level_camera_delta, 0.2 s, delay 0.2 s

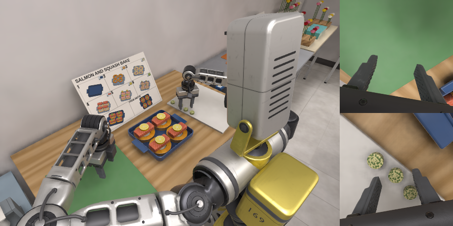R 108 712 881, 0 100 0, -97 0 -25, 52. L -211 633 429, 0 100 0, 18 0 98, 62. Base. Camera 755, 2 65 76, 100 -3 0

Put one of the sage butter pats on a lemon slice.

R500515500
